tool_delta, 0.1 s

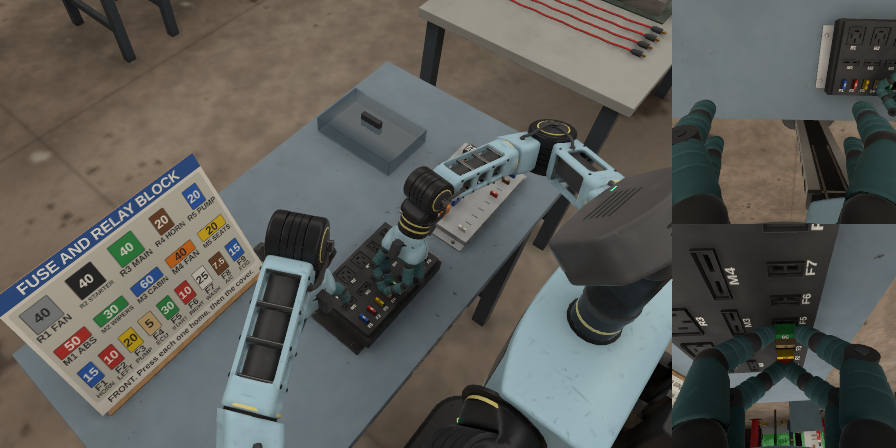R 91 949 520, -27 89 -37, 75 -5 -66, 13, tips 19 -13 130, 19 16 131, -19 6 128, -19 -5 128. L -55 772 366, 0 100 0, 66 0 75, 112, tips 19 66 131, 19 -66 131, -19 -66 131, -19 66 131. Base. Camera 1026, -1 82 58, 100 2 0

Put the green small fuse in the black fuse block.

R504499506500500500487t500521490i500467481m500477486r500523485 L500500500500500500500 B500500500
